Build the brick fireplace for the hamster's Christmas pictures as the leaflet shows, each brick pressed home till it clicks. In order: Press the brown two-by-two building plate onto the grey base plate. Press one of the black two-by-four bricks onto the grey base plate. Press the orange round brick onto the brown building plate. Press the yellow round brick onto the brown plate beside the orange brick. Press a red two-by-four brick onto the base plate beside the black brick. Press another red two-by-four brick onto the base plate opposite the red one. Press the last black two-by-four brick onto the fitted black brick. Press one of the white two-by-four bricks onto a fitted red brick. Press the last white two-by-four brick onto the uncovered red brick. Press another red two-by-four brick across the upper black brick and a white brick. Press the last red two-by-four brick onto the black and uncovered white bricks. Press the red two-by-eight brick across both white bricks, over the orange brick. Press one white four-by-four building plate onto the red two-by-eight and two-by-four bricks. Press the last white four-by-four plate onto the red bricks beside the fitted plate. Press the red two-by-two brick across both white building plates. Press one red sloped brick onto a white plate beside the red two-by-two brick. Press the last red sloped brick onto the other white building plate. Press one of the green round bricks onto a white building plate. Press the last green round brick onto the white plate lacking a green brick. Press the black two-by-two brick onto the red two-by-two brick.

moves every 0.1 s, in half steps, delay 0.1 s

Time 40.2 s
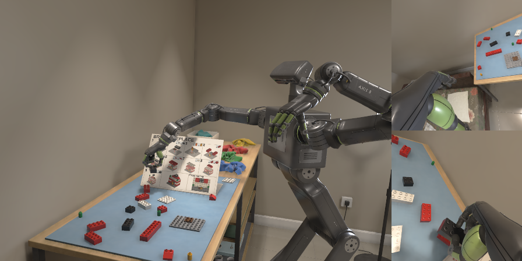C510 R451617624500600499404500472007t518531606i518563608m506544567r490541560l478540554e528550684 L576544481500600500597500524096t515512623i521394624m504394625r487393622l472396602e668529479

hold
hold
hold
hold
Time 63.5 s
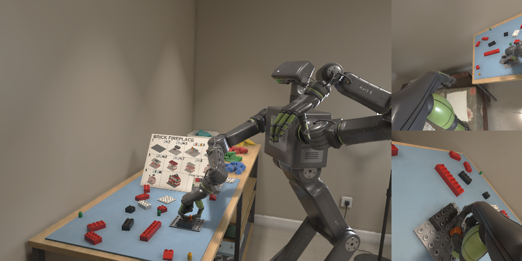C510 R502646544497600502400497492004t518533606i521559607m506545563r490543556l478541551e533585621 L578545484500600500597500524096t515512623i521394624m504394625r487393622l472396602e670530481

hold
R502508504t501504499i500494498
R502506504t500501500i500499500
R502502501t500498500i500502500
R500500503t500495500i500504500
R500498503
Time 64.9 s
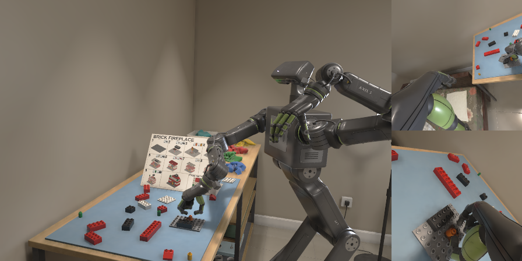C510 R503640544498600503400498492012t518528606i518566608m506544572r490541561l478539556e531583622 L578545484500600500597500524096t515512623i521394624m504394625r487393622l472396602e670530481

R531482509m500500501r500500502
R518492506r500500502l501500502
Rr500500502
hold
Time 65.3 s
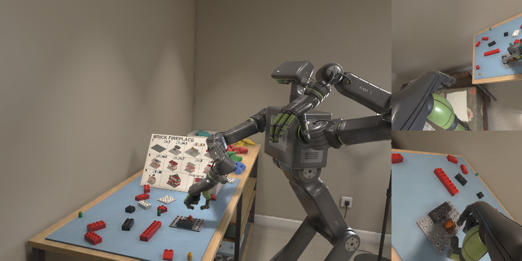C510 R509636545498600503400498492013t518527607i517566608m506544574r490541564l479539558e531582624 L578545484500600500597500524096t515512623i521394624m504394625r487393622l472396602e670530481

Rr500499501
R503498502r500499501
B505504500
B514511500
B525518500
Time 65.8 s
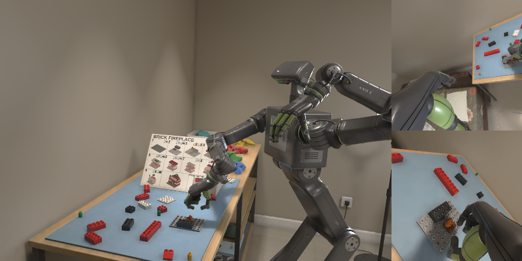C510 R509636545498600503400498492013t518527607i517566608m506544574r490540566l479539559e530582623 L578545484500600500597500524096t515512623i521394624m504394625r487393622l472396602e669530480

B534525500
B541530500
B546535500
B550537501
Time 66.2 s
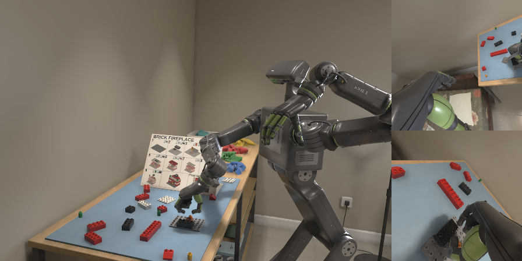C510 R498636532498600503400498492013t518527607i517566608m506544574r490540566l479539559e519582610 L567545470500600500597500524096t515512623i521394624m504394625r487393622l472396602e658530467

B551538501
B550537500
R499498504 B546535500
B542531500
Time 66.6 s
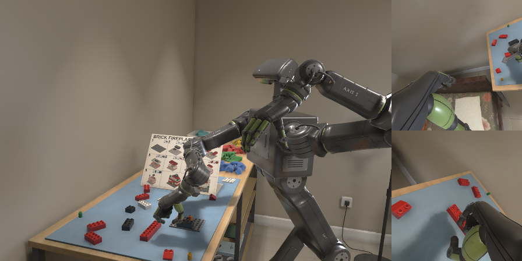C510 R480636510498600503400498492013t518527607i517566608m506544574r490540566l479539559e502582589 L549545448500600500597500524096t515512623i521394624m504394625r487393622l472396602e641530446

B535526500
B527520500
B517513500
B508505500
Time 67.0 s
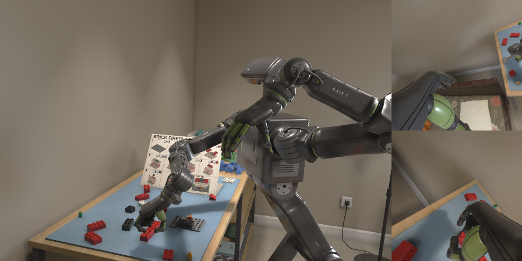C510 R467636495498600503400498492013t518527607i517566608m506544574r490540566l479539559e489582574 L536545433501600500597499524096t515512623i521394624m504394625r487393622l472396602e629529431

hold
hold
hold
hold
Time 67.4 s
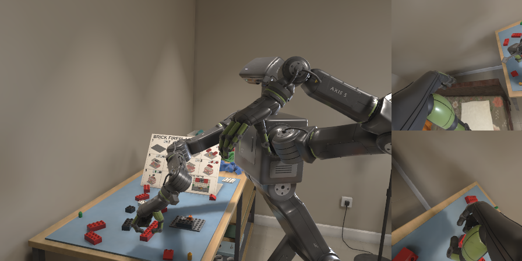C510 R466636494498600503400498492013t518527607i517566608m506544574r490540566l479539559e487582573 L536545433500600500597500524096t515512623i521394624m504394625r487393622l472396602e627529430

hold
hold
hold
hold
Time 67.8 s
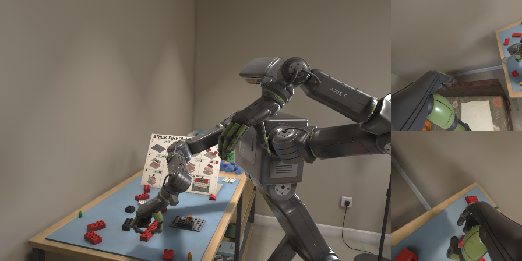C510 R466636493498600503400498492013t518527607i517566608m506544574r490540566l479539559e488582572 L535545432500600500597500524096t515512623i521394624m504394625r487393622l472396602e627530429

hold
R508486499500498500500
R519478495500496500500
R541486486498486499500
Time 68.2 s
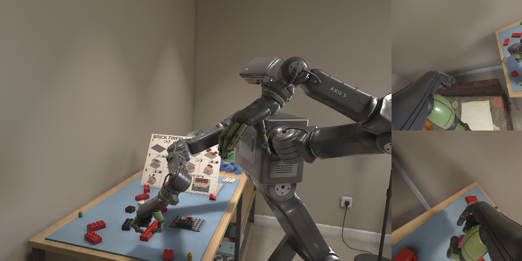C510 R467635494498600503400498492013t518527607i517566608m506544574r490540566l479539559e487582572 L535545432500600500597500524096t515512623i521394624m504394625r487393622l472396602e627530429

R562502482498476499500
R574512479498470499500
R577512475498468499500e508508489
R579514475498466499500e513514487
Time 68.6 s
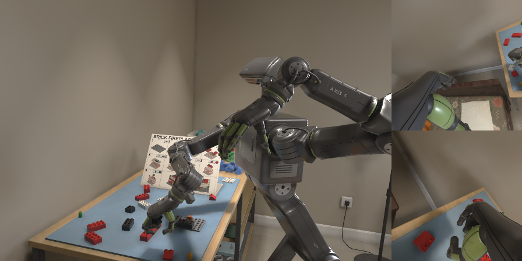C510 R478635489498600502403499476013t518527607i517566608m506544574r490540566l479539559e488584571 L535545432500600500597500524096t515512623i521394624m504394625r487393622l472396602e627530429

R579514475498466499500e520532490
R574514476498468496500e521532489
R567512478498472496500e521530489
R547514485498480499500e520528493
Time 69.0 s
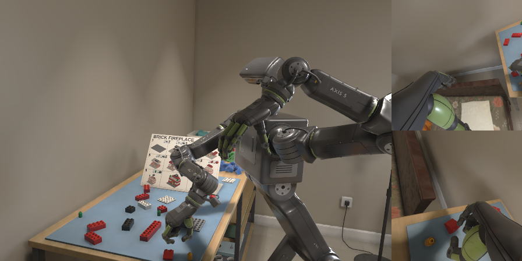C510 R495638484499600500412500453013t518527607i517566608m506544574r490540566l479539559e492589569 L535545432500600500597500524096t515512623i521394624m504394625r487393622l472396602e627530429

R528516493498488499500e517526498
R511510498500494500500e510514500
hold
hold
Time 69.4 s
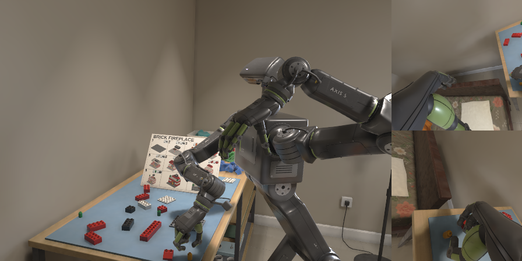C510 R502641481500600500417500444013t518527607i517566608m506544574r490540566l479539559e495593568 L535545432500600500597500524096t515512623i521394624m504394625r487393622l472396602e627530429

hold
hold
R503514502e513520500
R507530500e523536503
R506534502e522530501
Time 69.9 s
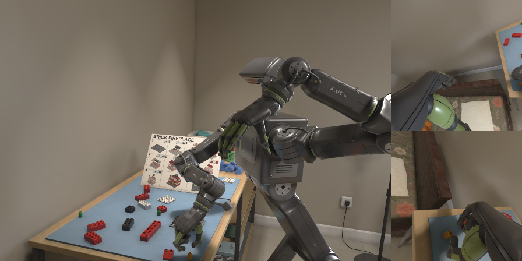C510 R502641481500600500417500444013t518527607i517566608m506544574r490540566l479539559e496595568 L535545432500600500597500524096t515512623i521394624m504394625r487393622l472396602e627530429

R502526501498500499500
R500516503
R499506502500500500500
hold
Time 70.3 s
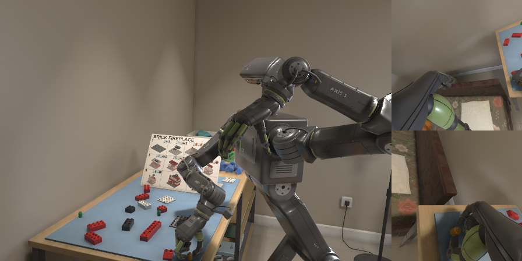C510 R503649481501600500417500444013t518527607i517566608m506544574r490540566l479539559e499600569 L535545432500600500597500524096t515512623i521394624m504394625r487393622l472396602e627530429

Rt500505499i501495500
hold
Rt500504500
Rt500502500i500495500
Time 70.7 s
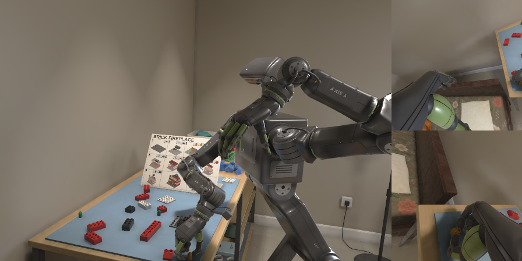C510 R503649481500600500417500444009t518530606i518564608m506544574r490540566l479539559e499600569 L535545432500600500597500524096t515512623i521394624m504394625r487393622l472396602e627530429

Ri500495500
Rt500498500i499500500
Rt500500499i500499499m500500499r500500499
Rt500504497i501497497m500500497r500500497l500500498
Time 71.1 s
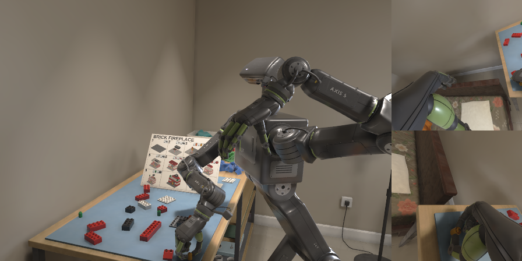C510 R503649481500600500417500444006t518531607i518560608m506544574r490540566l479539559e499600569 L535545432500600500597500524096t515512623i521394624m504394625r487393622l472396602e627530429

Rt500506497i501494497
Rm500500497r500500497l501500497
Rt500505499i501493498m500500497r500500497
Rm500500497l501501498
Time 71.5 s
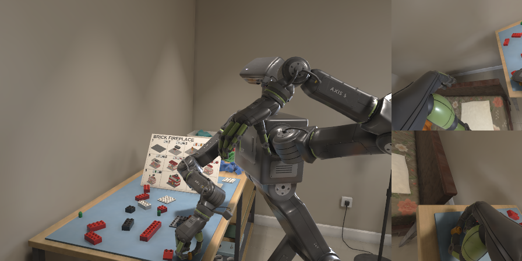C510 R503649481500600500417500444004t518533605i518559607m506544571r490540563l479540557e499600569 L535545432500600500597500524096t515512623i521394624m504394625r487393622l472396602e627530429

Rt500506498m500500497r500500497l500500498
R500494503t501506497m500500497l500500498
R501480506m500500497r500501497l500500498
R500464513
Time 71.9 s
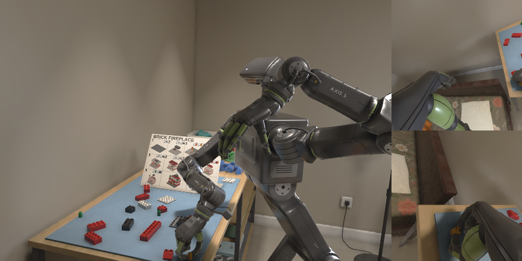C510 R503648481500600500417500444003t517533606i518559608m506544567r490540560l479540554e499599569 L535545432500600500597500524096t515512623i521394624m504394625r487393622l472396602e627530429

R499456537m500500497r500501498l500501498
R497456563
R496468585e472494567
R496482595m500501499r500501499l500501499e475494579
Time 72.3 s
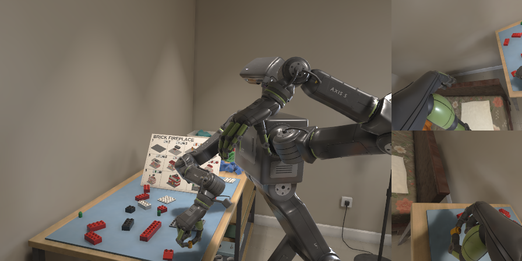C510 R502640488500600500417500444003t518533606i518559608m506544564r490541557l478541552e495598575 L535545432500600500597500524096t515512623i521394624m504394625r487393622l472396602e627530429

R495490599e480496585
R496492598501502498500e487498586
R498492594501512498500r499501499e496502578
R498494589500522500500e504504564
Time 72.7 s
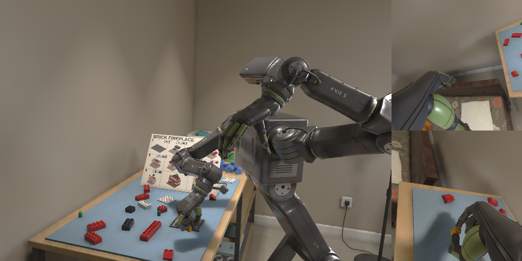C510 R501637509500600499417500444004t518533606i518559608m506545563r490542556l478542551e491597594 L535545432500600500597500524096t515512623i521394624m504394625r487393622l472396602e627530429

R496496585502528501500
R497498583502532501500
R498498582500534500500
R497498583500534500500e515506549
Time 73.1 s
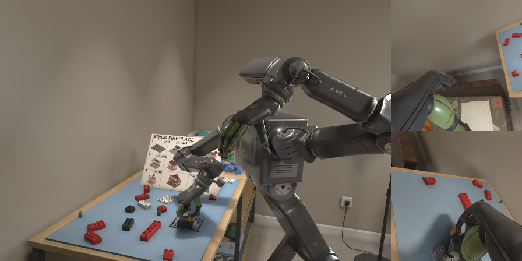C510 R500636527500600499408500461004t518533606i518559608m506545563r490542556l478542551e493599608 L535545432500600500597500524096t515512623i521394624m504394625r487393622l472396602e627530429

R496498578502532501500e512502547
R497500570503530500500e514502544
R498504552501522498500e515504534
R499508532500514500500e511504521
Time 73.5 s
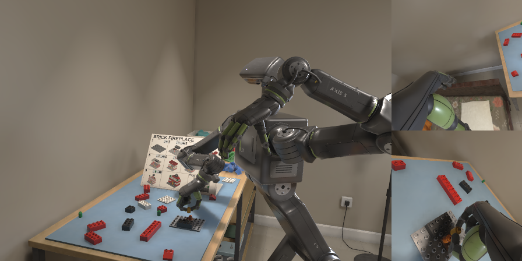C510 R500636544500600500401500485004t518533606i518559608m506545563r490542556l478542551e496600619 L535545432500600500597500524096t515512623i521394624m504394625r487393622l472396602e627530429

R498506516
hold
hold
R502500501
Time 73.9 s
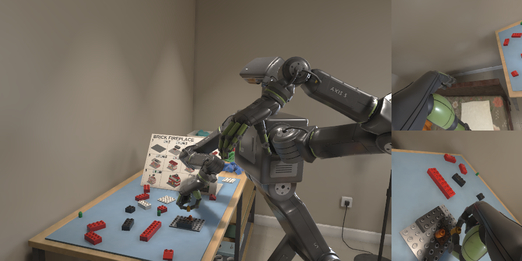C510 R499638548500600500400500491004t518533606i518559608m506545563r490542556l478542551e498600622 L535545432500600500597500524096t515512623i521394624m504394625r487393622l472396602e627530429

hold
R499506502502500501500
R498514503502500504500
R499520502502500504500
R499522502
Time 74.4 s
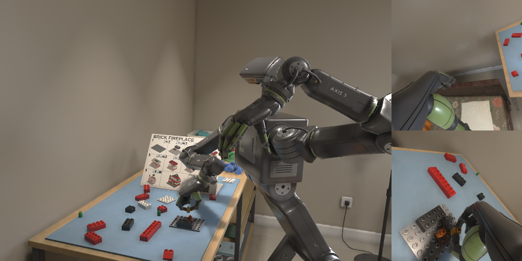C510 R499639548499600501400499491004t518533606i518559608m506545563r490542556l478542551e498601622 L535545432500600500597500524096t515512623i521394624m504394625r487393622l472396602e627530429

R499522502
R500518503
R500512503
R499508502
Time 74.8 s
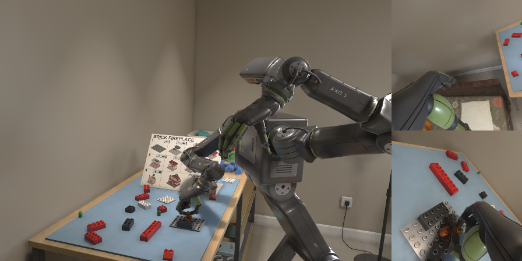C510 R499644548498600501400498491004t518533606i518559608m506545563r490542556l478542551e500602623 L535545432500600500597500524096t515512623i521394624m504394625r487393622l472396602e627530430

R500504500
hold
R500502503500500500500
R500502503
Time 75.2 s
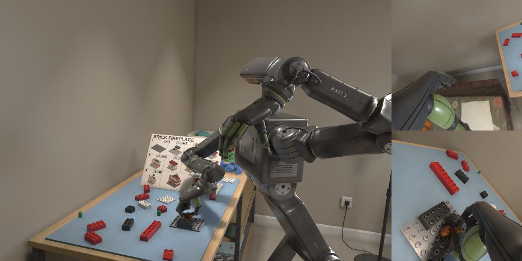C510 R499645548498600501400498491004t518533606i518559608m506545563r490542556l478542551e500602623 L535545432500600500597500524096t515512623i521394624m504394625r487393622l472396602e627530429

Rt500507497i502492496r500501500
R500500503t500508496i502490495
R499498504
Rt501509496
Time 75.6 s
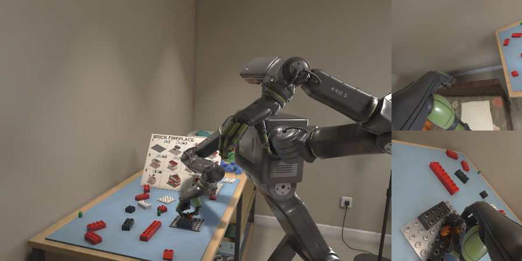C510 R499645548497600501400497491004t518533606i519559608m506545563r490543556l478542551e500602623 L535545432500600500597500524096t515512623i521394624m504394625r487393622l472396602e627530429

R499502502
R502506501
R502510504
R502512504
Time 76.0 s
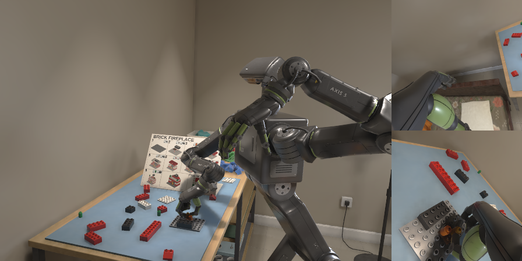C510 R499645549497600501400497491004t518533606i518559608m506545563r490543556l478542551e500602623 L535545432500600500597500524096t515512623i521394624m504394625r487393622l472396602e627530429

R502512504
hold
R502510504
hold
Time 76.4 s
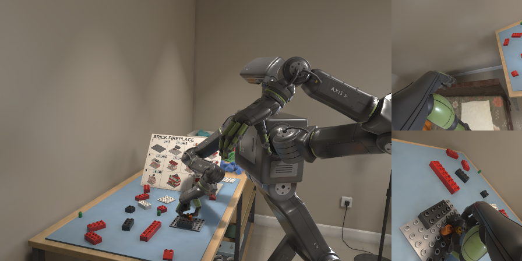C510 R499646549497600501400497491004t518533606i518559607m506545563r490543556l478542551e501603624 L535545432500600500597500524096t515512623i521394624m504394625r487393622l472396602e627530429

hold
R502506504t500504498i501495498
R500504503t500500501i500499500e495498496
R500502503t500498500i500502500e494496495
R500498503t500495500i500504500
hold
R500496500t500498500
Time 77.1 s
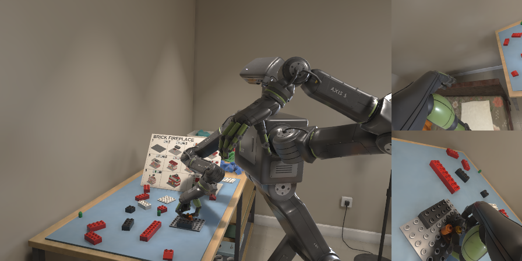C510 R499646549498600501400498491007t518531606i518561607m506545563r490543556l478542551e500602623 L535545432500600500597500524096t515512623i521394624m504394625r487393622l472396602e627530429

R500492500i499502500m500499505r500500503l500500502
R497488500t499495500i498507500m500498507r500498506l500499504
R496476499t498486503i497516503m500499509r500499504l501497504
R487462497500498500500t498486504r500498505l501498505
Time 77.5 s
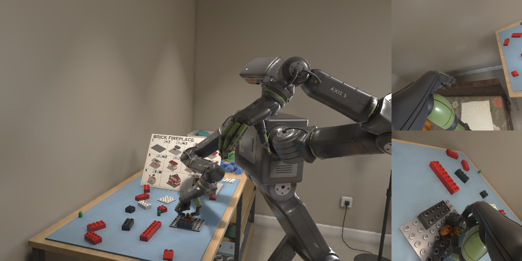C510 R499645549498600501400498491012t518528606i518566607m506544567r490542559l478541553e499602623 L535545432500600500597500524096t515512623i521394624m504394625r487393622l472396602e627530429

R458462493500490500500t498490503m500501504r500499504l500500503
R425472486500484500500r500498503l500500503
R407484480498480499500i500501500r500500502e474450521
R400494479498480499500m500500501r500500502e477452517
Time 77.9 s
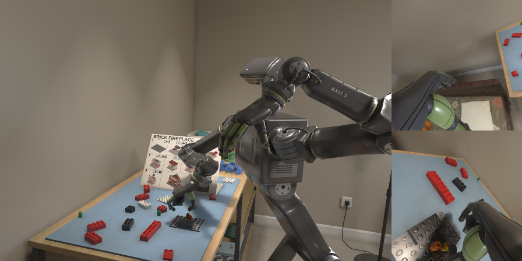C510 R490638547497600501401498485033t515514610i515579610m506544573r490540564l478540558e496596624 L535545432500600500597500524096t515512623i521394624m504394625r487393622l472396602e627530429

R397498479498480499500l501500501e482460511
R399500478498478499500e483468502
R399500478500478500500e484474495
R399500478500478500500e483476489
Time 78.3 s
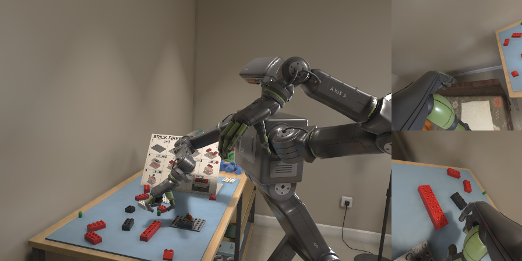C510 R469638541499600501405499469033t515513610i515580610m506544574r490540566l479539559e491587626 L535545432500600500597500524096t515512623i521394624m504394625r487393622l472396602e627530429

R399500478498480499500e482476481 L500498503
R399500478498480499500e481478473
R400500479500478500500e480480467
R401500478499478502500e479482459
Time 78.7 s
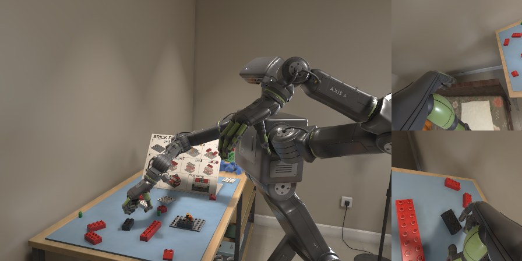C510 R446638536500600501411500455033t515513610i515580610m506544574r490540566l479539559e487582622 L535545432500600500597500524096t515512623i521394624m504394625r487393622l472396602e627530429

R400500476497480500500
R400500479498480499500
R405500480500480500500
R413502479500480500500
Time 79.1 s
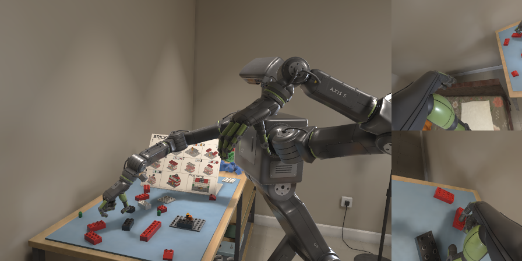C510 R424638531500600500419500441033t515513609i515580610m506544574r490540566l479539559e482578611 L535545432500600500597500524096t515512623i521394624m504394625r487393622l472396602e627530429

R438508485500486500500
R465514493499490502500
R487512500
hold
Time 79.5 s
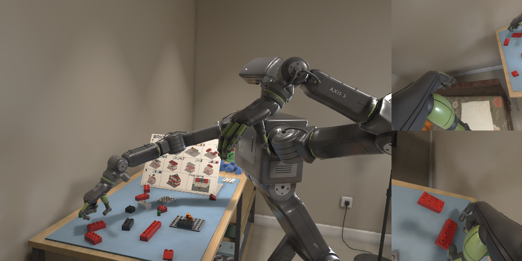C510 R410639527501600500426501433033t515513609i515580610m506544574r490540566l479539559e481578596 L535545432500600500597500524096t515512623i521394624m504394625r487393622l472396602e627530430

R502500501
hold
hold
hold
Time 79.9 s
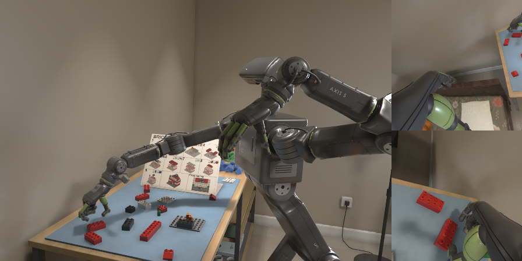C510 R409640527500600500426500433033t515513609i515580610m506544574r490540566l479539559e481578595 L535545432500600500597500524096t515512623i521394624m504394625r487393622l472396602e627530430

hold
R506510499500498500500
R510520497500496500500
R508524496
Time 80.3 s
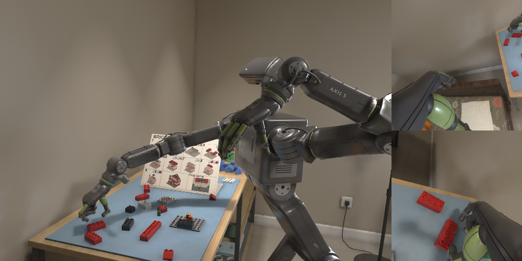C510 R409641527500600500427500432033t515513609i515580610m506544574r490540566l479539559e481578595 L535545432500600500597500524096t515512623i521394624m504394625r487393622l472396602e627530430

R503518500
R503512502
R502504504
hold
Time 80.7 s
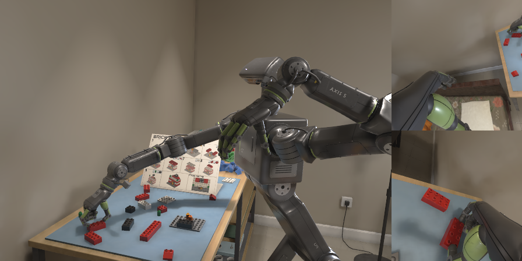C510 R410645526500600500427500431033t515513609i515580610m506544574r490540566l479539559e482581593 L535545432500600500597500524096t515512623i521394624m504394625r487393622l472396602e627530430

Rt501504497i501495498
hold
Rt501505497
Rt500501500i500501500
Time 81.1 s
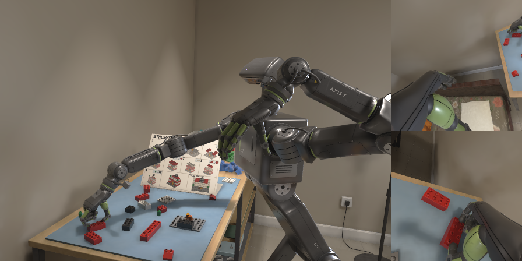C510 R410646526500600500427500431030t516516608i516577608m506544574r490540566l479539559e482581593 L535545432500600500597500524096t515512623i521394624m504394625r487393622l472396602e627530429

Rt499503500i500497500m500500498r500500498l500500498
Rm500500497r500500497
Ri501496499m500500497l501500497
Rt500504499m500500497r500500497
Rm500500497r500500497l501500498
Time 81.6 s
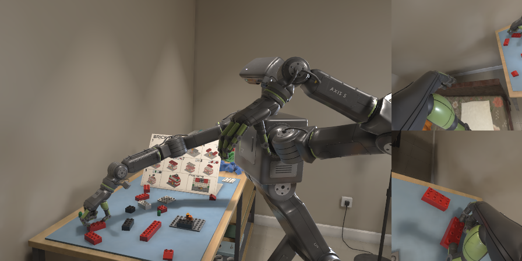C510 R410646526500600500427500431030t516516608i516578608m506544571r490540563l479539557e482581593 L535545432500600500597500524096t515512623i521394624m504394625r487393622l472396602e627530429

Rm500500497l500500498
Rm500500497r500500497l500500498
R502496501
R502486501m500500497r500501498l500501498
R503470502
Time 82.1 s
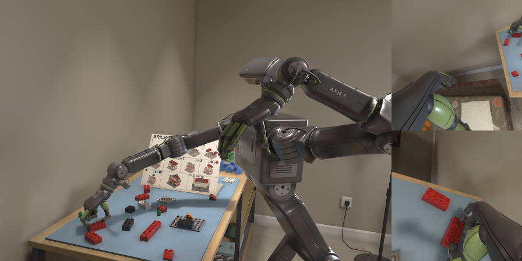C510 R410645526500600500427500431030t516516608i516578608m507544567r490540560l479540554e482581593 L535545432500600500597500524096t515512623i521394624m504394625r487393622l472396602e627530429

R515458507
R527454511m500501499r500501499l500501499e492476547
R534466511
R533480510
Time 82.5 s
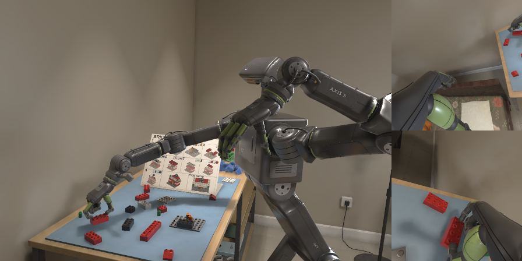C510 R414637527500600500427500431030t516516608i516578608m506545564r490541558l478541552e481577600 L535545432500600500597500524096t515512623i521394624m504394625r487393622l472396602e627530430

R522494507
hold
hold
hold
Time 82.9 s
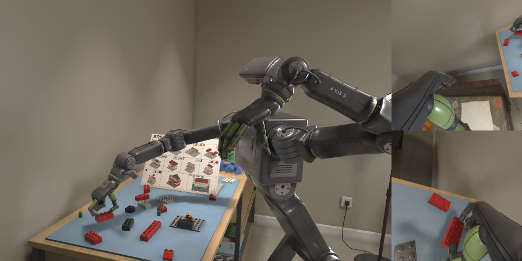C510 R418636528500600500427500431030t516516608i516578608m506545564r490542558l478541552e481576605 L535545432500600500597500524096t515512623i521394624m504394625r487393622l472396602e627530430

B499501499
B494506492
B484515479
B472525465
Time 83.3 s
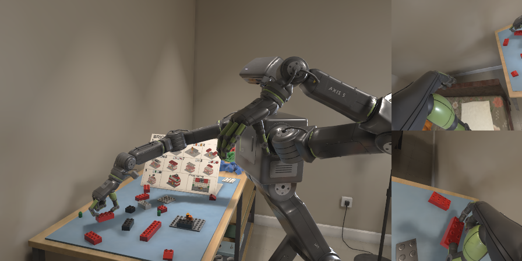C510 R418636529500600500427500432030t516516608i516578608m506545564r490542558l478541552e483576605 L534545432500600500597500523096t515512623i521394624m504394625r487393622l472396602e627530429

B464533455
B459538450
R504496498502500501500 B458539448
B462536451
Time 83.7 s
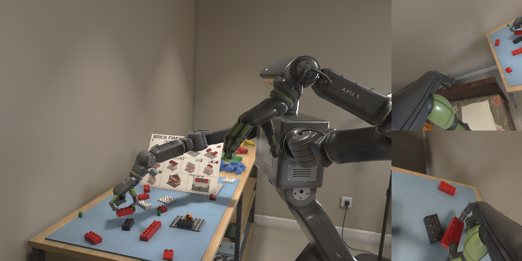C510 R435636540500600500419500441030t516516608i516578608m506545564r490542558l478541552e508576607 L539545429500600500599500511096t515512623i521394624m504394625r487393622l472396602e629530414

R493504502 B469530459
B478521472
B489510486
hold
